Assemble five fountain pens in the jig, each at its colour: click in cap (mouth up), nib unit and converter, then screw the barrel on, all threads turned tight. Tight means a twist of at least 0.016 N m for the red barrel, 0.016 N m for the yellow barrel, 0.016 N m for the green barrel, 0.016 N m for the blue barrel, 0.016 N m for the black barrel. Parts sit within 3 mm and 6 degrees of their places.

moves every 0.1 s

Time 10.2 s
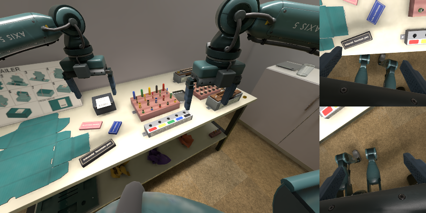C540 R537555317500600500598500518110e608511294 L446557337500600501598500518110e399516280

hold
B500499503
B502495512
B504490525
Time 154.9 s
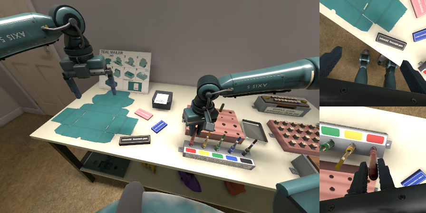C540 R537597322500600501404500472019e605519300 L446557337500600501598500518110e399517280

R500500500500444499500
R501500500500444500500e502502499
R500500500499443500500
R500500500499443500500
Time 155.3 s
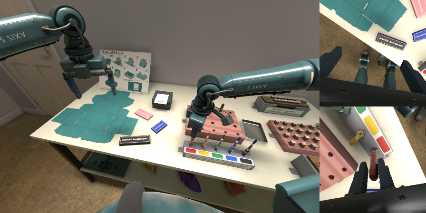C540 R537598322500600501456501410019e605520300 L446557337500600501598500518110e399517280

R500501500500443500500e501501499
R500500500500443500500
R499499499500443499500
R500500500500444499500
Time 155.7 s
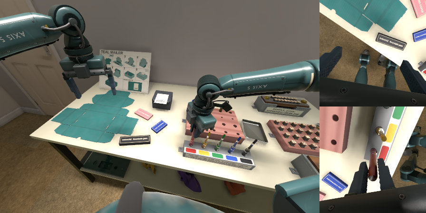C540 R537597322500600501537501407019e606521300 L446557337500600501598500518110e399517280

R500500500500443500500e500502500
R501500500499443500500
R500500500499443500500
R500501500500444499500e499501501
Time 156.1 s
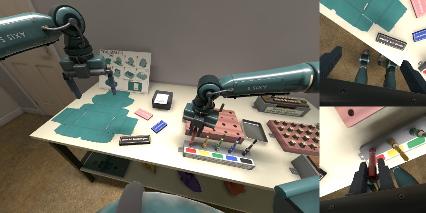C540 R537597322499600500594501465019e606522299 L446557337500600501598500518110e399517280

R500500500500444499500
R500499500500443500500
R500500500499443500500e501502500
R500501500500443500500
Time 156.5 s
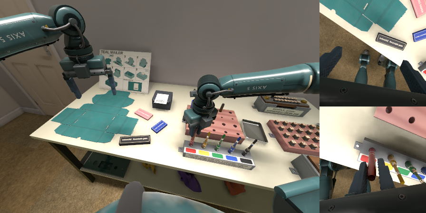C540 R537597322500600500589500546019e606523300 L446557337500600501598500518110e399517280

R500500500500443500500
R501500500500447499500e500500500
R500500500500467499500
R499500500500487500500
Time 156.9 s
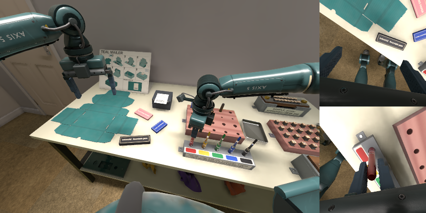C540 R537597322500600500546500589019e606523300 L446557337500600501598500518110e399517280

R500500500
R501500500500500500480
hold
hold
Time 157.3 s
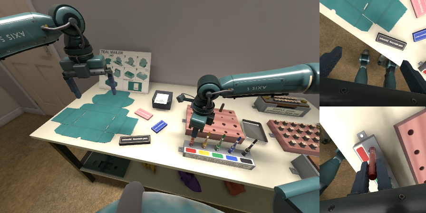C540 R537597322500600500545500589014e607523300 L446557337500600501598500518110e399516280

hold
R500500501500504500500
R500500501500522500500
R500500501501540500500
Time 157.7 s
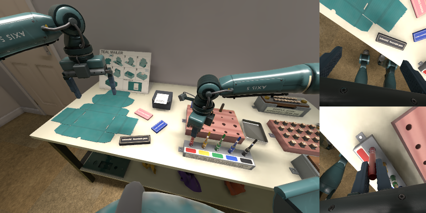C540 R537597322500600499563501578013e606523300 L446557337500600501598500518110e399516280

R500500501501550500500e499497500
R500500501501552500500
R500500501501552500500
R501500502501552500500e500497499
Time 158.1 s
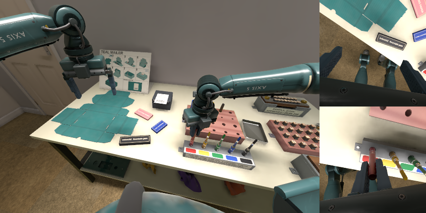C540 R537597322500600499599501514013e606523300 L446557337500600501598500518110e399517280

R501500502501552500500
R501500502501552500500
R501500502501552499500
R501500502501552499500e497496501
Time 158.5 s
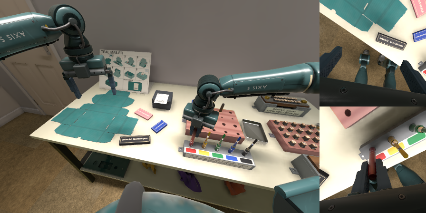C540 R537597322499600499581500442013e606522300 L446557337500600501598500518110e399517280

R501500502501552499500
R502500501502552499500
R502500501502553499500e498496500
R502500501501553499500
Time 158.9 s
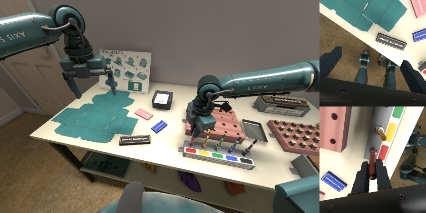C540 R537598322499600500518500402013e606521299 L446557337500600501598500518110e399517280

R502500501500552499500
R502500501501552499500
R501500501501553500500e498495500
R500500501501549500500
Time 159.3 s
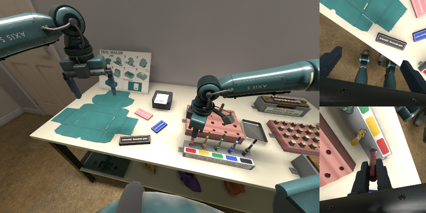C540 R537598322500600500447500415014e606520300 L446557337500600501598500518110e399517280

R499500502501532500500
hold
hold
hold
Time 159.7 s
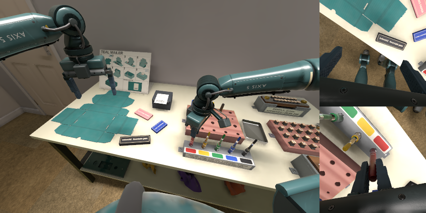C540 R537598322500600500432500427014e605520300 L446557337500600501598500518110e399517280

R500500502501501500514
hold
hold
hold
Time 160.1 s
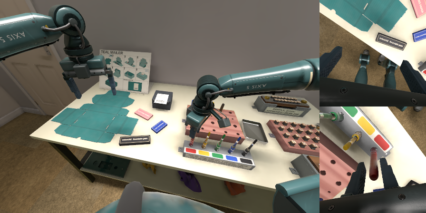C540 R537598322500600500431501427028e605520300 L446557337500600501598500518110e399517280

R500496499500496500500
R500488499500488500500
R500479500500483500500
R500473500500481500500
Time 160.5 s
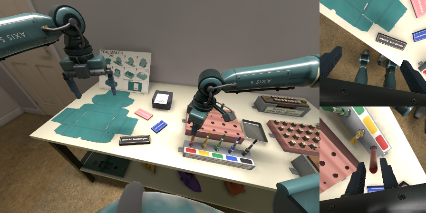C540 R537591322500600501445501416028e606518299 L446557337500600501598500518110e399517280

R504477505500481500500
R511488514500481500500
R517498523500482500500
R520503528500482500500e504503497
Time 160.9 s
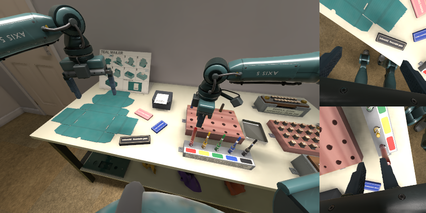C540 R542587329500600501471501404028e609518296 L446557337500600501598500518110e399517280

R521504530500481499500
R521504531500481499500
R522505531500481500500
R522505530500481500500
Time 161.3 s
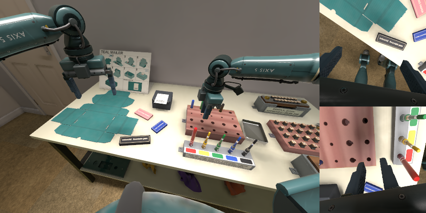C540 R551589343500600501498501400028e609520296 L446557337500600501598500518110e399517280

R522505530500481500500
R521505530500481500500
R521505530500481500500
R521506530500481499500
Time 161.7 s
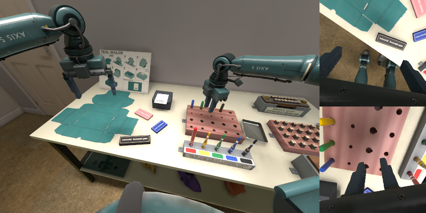C540 R560591356500600500526500403028e608523298 L446557337500600501598500518110e399517280

R521506531501481499500
R521507531501481500500
R521507530500481500500
R520508529500481500500
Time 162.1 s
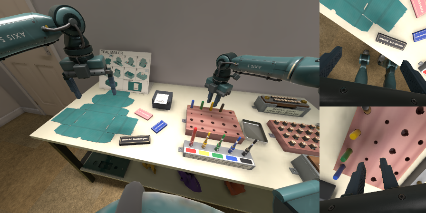C540 R569594369500600500551500414028e604526302 L446557337500600501598500518110e399517280

R518508526500481500500
R516508523501481500500
R514508519501481499500
R510509514500481499500
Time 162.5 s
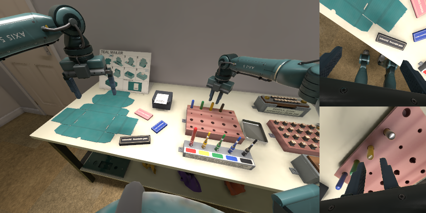C540 R576598378500600500573500432028e599530307 L446557337500600501598500518110e399517280

R506514509500486500500
R503522504500493500500
R501525501e496509503
R500523500e496507503
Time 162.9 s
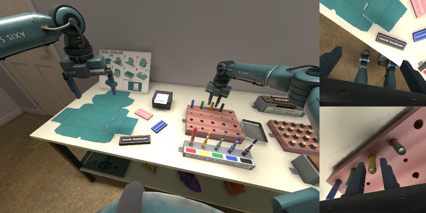C540 R577606380500600500579500439028e596534309 L446557337500600501598500518110e399516280

R500516500
R500509500
R500503500
hold
hold
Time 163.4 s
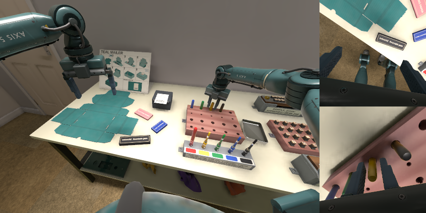C540 R577610380500600500579500439028e595536309 L446557337500600501598500518110e399517280

R500500500500500500472
hold
hold
hold
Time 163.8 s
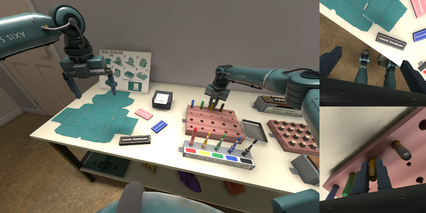C540 R577610380500600500579500439014e595536309 L446557337500600501598500518110e399517280

hold
hold
R500496500
R500489500
R500482500
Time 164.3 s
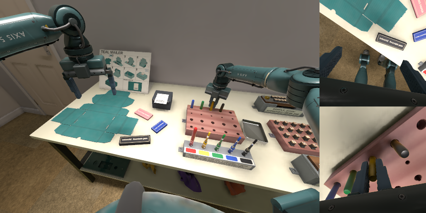C540 R577607380500600500579500439013e596535309 L446557337500600501598500518110e399517280

R500476500
R496475492500498500500
R490477477500495500500
R485479464500492500500
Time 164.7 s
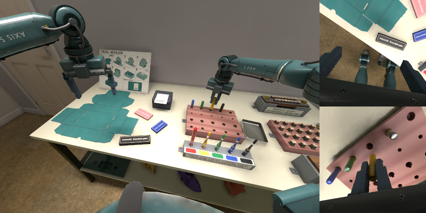C540 R574597373501600501582500443013e600530305 L446557337500600501598500518110e399517280

R482480457500492500500
R479480455499492500500
R479481454499491501500e520488479
R479481453499491501500e517491481
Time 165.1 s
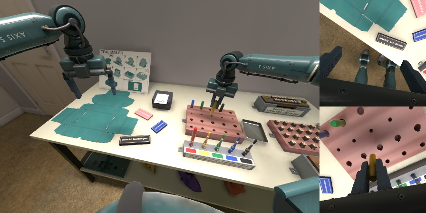C540 R566588354500600501589500454013e611524296 L446557337500600501598500518110e399517280

R479482453499492500500e515495483
R479483453499492500500e512496485
R479483453499491500500
R480485455499491500500
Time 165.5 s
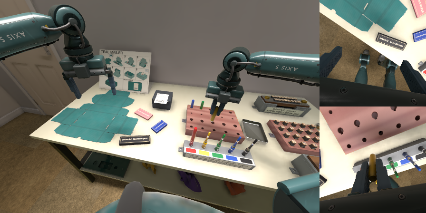C540 R557581334501600501594500466013e617522289 L446557337500600501598500518110e399517280

R481487459499492500500
R484493466499492501500
R488498474499491501500
R493502484499493500500
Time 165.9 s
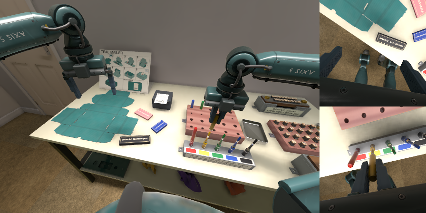C540 R551578321500600500597500477013e618522286 L446557337500600501598500518110e399516280

R497503493
hold
hold
hold
R499503500
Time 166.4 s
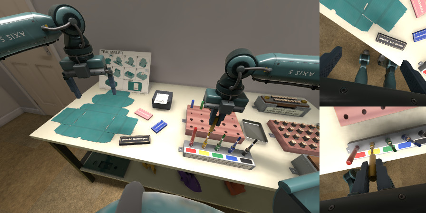C540 R551579320500600500598500479013e618522287 L446557337500600501598500518110e399516280

R498506500
R498512500
R499518501
R500522500e501503501
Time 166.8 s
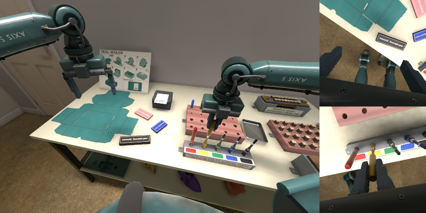C540 R550585320500600500598500479013e618523288 L446557337500600501598500518110e399516280

R501523500
R500519500
R500515500
R500510500
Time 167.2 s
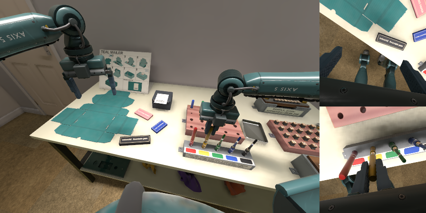C540 R550593320500600500598500479013e618525288 L446557337500600501598500518110e399517280

R500506500
R500502500
hold
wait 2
R500501500
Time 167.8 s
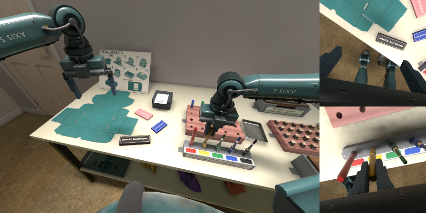C540 R550594320500600500598500479013e618526289 L446557337500600501598500518110e399517280

R500503500
R500506500
R500507500
R500506500
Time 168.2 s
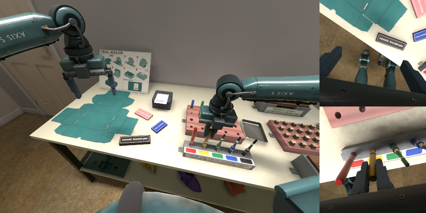C540 R550596320500600500598500479013e617526289 L446557337500600501598500518110e399517280

R500504500
hold
hold
R500501500501521500500
R501501500501543500500
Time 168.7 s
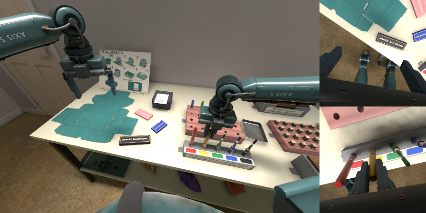C540 R550597320500600500595500468013e617527289 L446557337500600501598500518110e399517280

R501501500501552500500e499498500
R501501500501553500500
R500501500501553500500
R500501500501553500500
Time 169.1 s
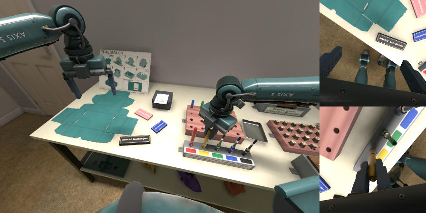C540 R550597319500600500546500411013e618527289 L446557337500600501598500518110e399517280

R500501500501553500500e500498500
R500501500501552501500
R500501501501552500500
R500501501501552500500e499500501
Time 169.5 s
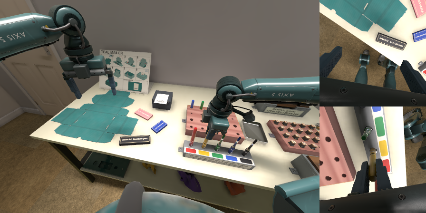C540 R550597319500600500471500404013e618527289 L446557337500600501598500518110e399517280

R500501501501553500500
R500501500501553500500e501498499
R500501501501553500500
R500501501501552500500
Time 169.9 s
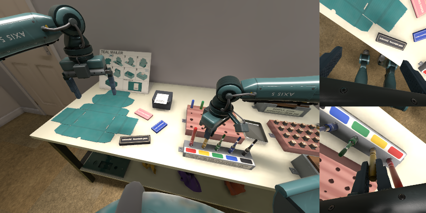C540 R550597319500600500412500452013e617526289 L446557337500600501598500518110e399517280

R500501501501552500500e500498500
R500501501501553499500
R500501501501553499500
R500501501501553499500
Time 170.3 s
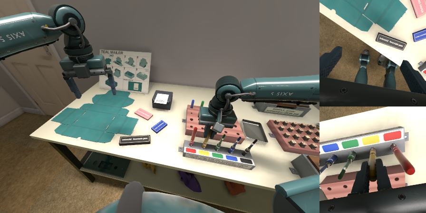C540 R550597319501600500404501527013e617526289 L446557337500600501598500518110e399516280

R500501501501552500500e500498500
R500501501501552500500
R500501501501553499500
R501501501501553499500
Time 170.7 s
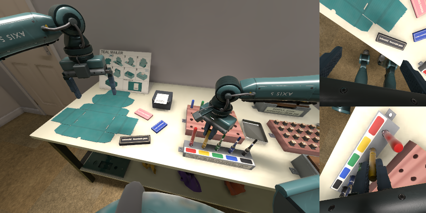C540 R550597319501600500450500587013e617526290 L446557337500600501598500518110e399516280

R501501501501552500500e499497500
R501501501501549500500
R501501501500531499500
R501501501500512499500
